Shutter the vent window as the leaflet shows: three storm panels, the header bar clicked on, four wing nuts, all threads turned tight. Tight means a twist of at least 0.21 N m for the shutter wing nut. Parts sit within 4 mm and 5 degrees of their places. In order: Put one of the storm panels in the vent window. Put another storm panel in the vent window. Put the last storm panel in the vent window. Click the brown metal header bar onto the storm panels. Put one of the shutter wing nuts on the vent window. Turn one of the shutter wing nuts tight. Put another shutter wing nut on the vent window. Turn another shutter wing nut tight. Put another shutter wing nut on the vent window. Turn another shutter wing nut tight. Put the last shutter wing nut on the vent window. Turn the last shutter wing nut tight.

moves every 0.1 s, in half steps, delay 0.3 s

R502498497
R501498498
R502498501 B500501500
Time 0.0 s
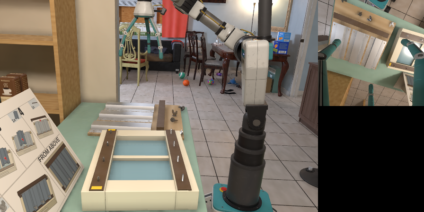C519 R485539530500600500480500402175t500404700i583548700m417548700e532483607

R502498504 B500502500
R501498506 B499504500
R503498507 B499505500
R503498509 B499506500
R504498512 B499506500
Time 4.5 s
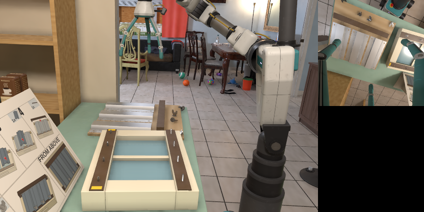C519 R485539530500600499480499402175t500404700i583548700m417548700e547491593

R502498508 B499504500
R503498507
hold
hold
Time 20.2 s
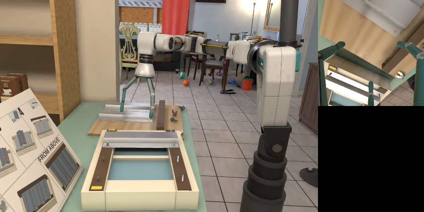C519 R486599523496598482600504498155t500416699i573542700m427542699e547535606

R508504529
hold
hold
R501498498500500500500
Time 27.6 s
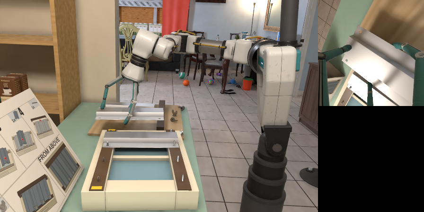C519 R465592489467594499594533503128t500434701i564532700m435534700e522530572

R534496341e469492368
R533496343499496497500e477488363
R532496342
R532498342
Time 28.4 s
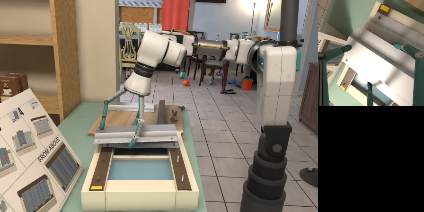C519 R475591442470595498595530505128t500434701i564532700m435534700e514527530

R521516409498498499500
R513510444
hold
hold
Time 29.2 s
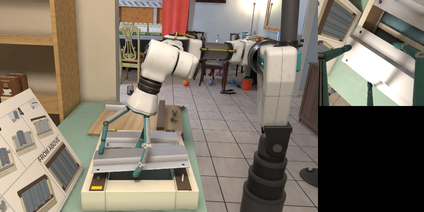C519 R480595415471596497595529506128t500434701i564532700m435534700e517530508

R503496502
R504496505
hold
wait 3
R504502498
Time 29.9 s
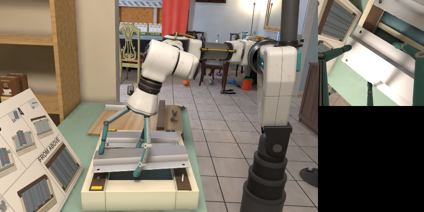C519 R480595416471596497595529506128t500434701i564532700m435534700e517530508

R505508496501502503500
R503512495499502504500
R503516495498502506500
R502516497
R503518499
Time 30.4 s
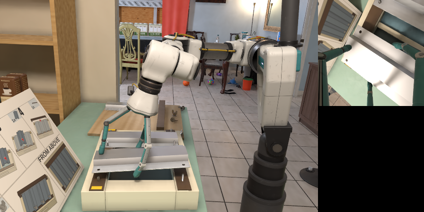C519 R480596415470595497595530505128t500434701i564532700m435534700e517530508

R503514499
R503512499
hold
hold
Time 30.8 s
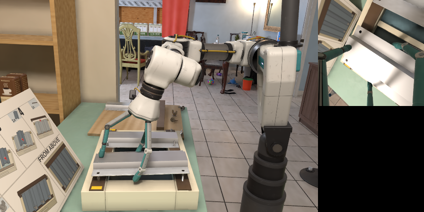C519 R480599415468595497595532505128t500434701i564532700m435534700e516532508

hold
hold
R500498500501500498500i488498501
R497498501501500496500t500496500i493501502m507500502
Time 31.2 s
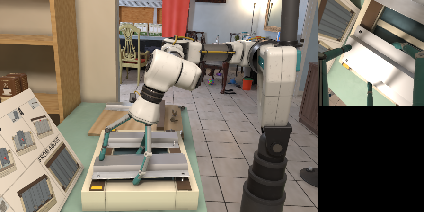C519 R480600415468595497595532505128t500434701i564532700m435534700e516532508

R493500500501500491500t500487500i503506501m498505501
R493498500500500488500t500482499i509510500m492509500
R493498500500500488500t500486499i510508499m492508499
R493498500501500491500t500493499i508506499m493506499
R493498500500500493500i503502499m497502499
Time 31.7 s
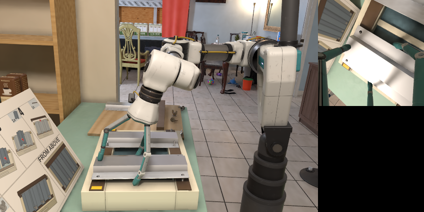C519 R479601415470595497595530505139t500425701i567537701m433537700e517533507

R493498500500500493500i500500499
Ri499499500m501499500
R496500499501500496500
R497498501501500496500
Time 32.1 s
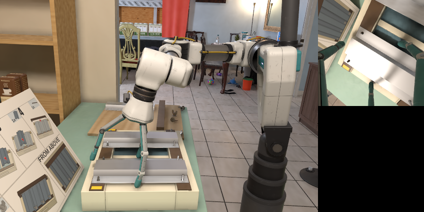C519 R478601415475597497597525505160t500414700i575544699m425544699e517533506

R497496501
R500486500
R500472500
R503454499
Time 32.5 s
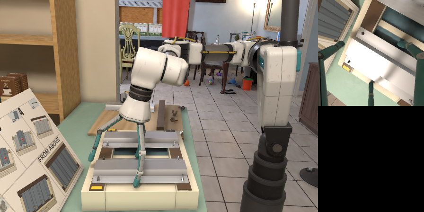C519 R477601415478598498597522505159t500414700i575543700m426543699e517533505

R502440501
R502442501
R503452499e502470497
R503468499
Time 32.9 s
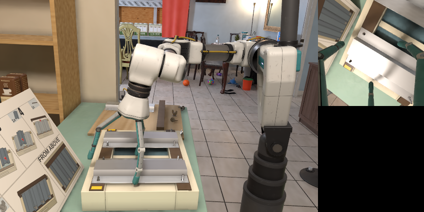C519 R477597415478598497598522505159t500414700i575543700m426543699e517531505

hold
hold
hold
hold
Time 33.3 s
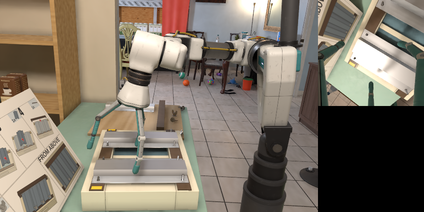C519 R477590415478598498598522505159t500414700i575543700m426543699e518527505

hold
R503498517t500502501i497498501m503498501
R504498538498500499500t500508502i489494503m511493503
R507498581498500496500t500502500i497498501m503498501
R508498620496502495500t500508501i490494502m510494502
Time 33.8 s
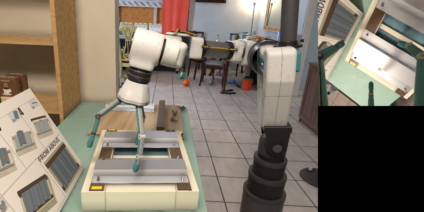C519 R477590415479598498598522505159t500414700i575543700m426543699e518527505

R512498654494502494500t500496499i506503498m494504498
R515498672493502493500t500496499
R516498680494502491500e500516686
R515496682494502491500
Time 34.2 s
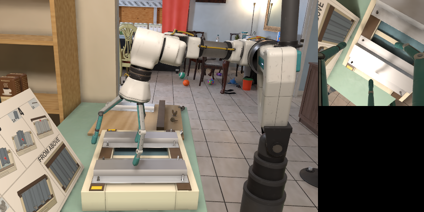C519 R478590426480598496598520504140t500422701i566538702m435538702e514528521

R516496680494502491500
R516498680494502491500
R516500680495502492500
R516498680497502491500
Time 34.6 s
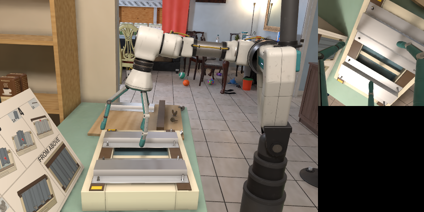C519 R480590453483598492598517502156t500416700i573542700m427542700e515531550

R516498680497502491500e577514660
R515498679497502491500e585512651
R513502678495502492500e595512643
R514508676495502492500e603516634
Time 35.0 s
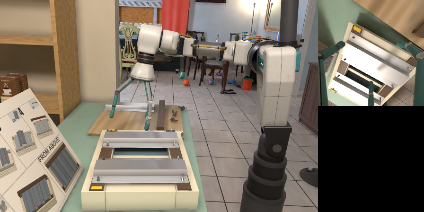C519 R482590480487598489599514501156t500416700i573542700m427542700e524534576

R514514676495502492500e610518624
R515520675495502492500e612518611
R515524675495502492500e614518600
R515526675495502492500e616518593
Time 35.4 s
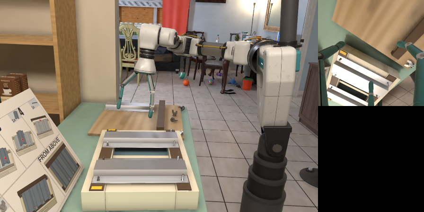C519 R484590508490599486600510500156t500416700i573542700m427542700e539536598

R515526675495502492500e612514578
R515526675495502492500e608512568
R515528672495502492500e602508557
R514526662495502492500
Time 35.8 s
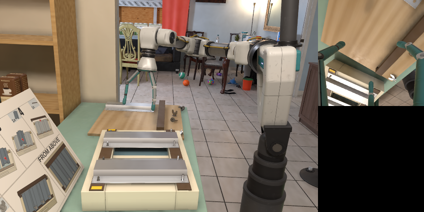C519 R486594534494598483600506498156t500416700i573542700m427542700e556539612

R511522636496502495500
R510516602498502496500
R507508562499500497500
R504502531
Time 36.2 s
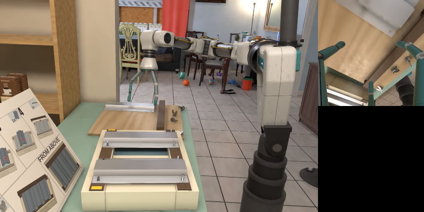C519 R488599560498598480600502497156t500416700i573542700m427542700e570540620

hold
hold
hold
hold
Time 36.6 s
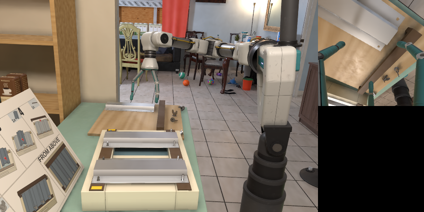C519 R489600571499598479600500497156t500416700i573542700m427542700e574540622

hold
hold
R501498496
R500496493
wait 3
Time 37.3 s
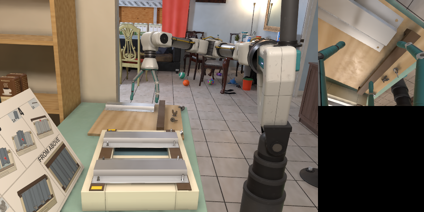C519 R489600571500598479600500497156t500416700i573542700m427542700e574540622

hold
R501514498
R501530498
R502550497
R499556497
R485548497
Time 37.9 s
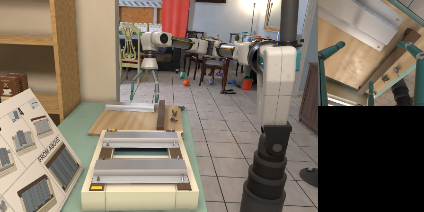C519 R489601570499598479600500497156t500416700i573542700m427542700e573541621

R468534498
R449518498
R437508497e450502477
R436502499
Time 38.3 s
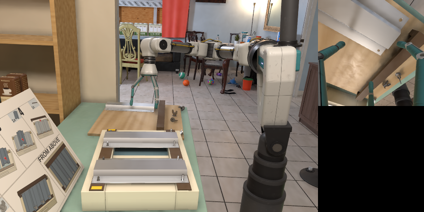C519 R488609570500598479600500497156t500416700i573542700m427542700e572544621

R442496501i499499500
R460480500
R473468501
R465464510505500503500i500499500
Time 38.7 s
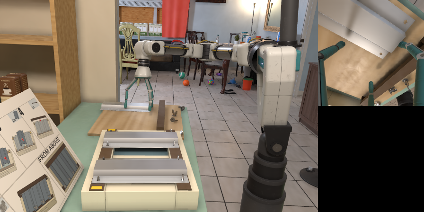C519 R479611570500598479600499497156t500416700i574543700m427542700e565544617

R445470526510500507500
R416484541516500508500
R394498553521502509500
R382508559524502511500e420494443
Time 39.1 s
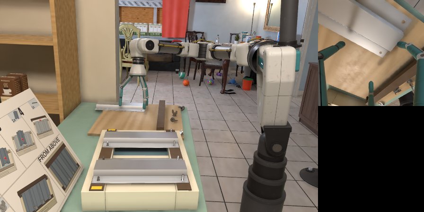C519 R473607572499598480600500497156t500416700i573543699m427542700e560543615

R379512562524502511500
R388510558524500511500
R405508550521500509500
R438506533514500507500
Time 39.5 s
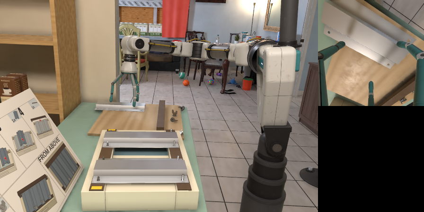C519 R457608580495599489600504497156t500416700i573542699m427542700e549542607

R466502519
R488498507
hold
hold
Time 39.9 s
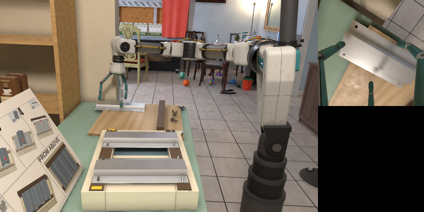C519 R443609588492600498600508497156t500416700i573542699m427542700e541542600

R501498498502500501500
hold
R507506497502500504500
R509516497501500506500
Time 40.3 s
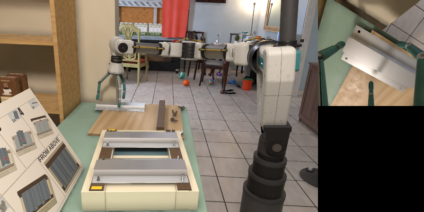C519 R442609589491600500600509497156t500416700i573542699m427542700e541542600

R510526495
R510530495500498500500
R502526497499498490500
R495518497499498483500t500502500i497499500m502498500
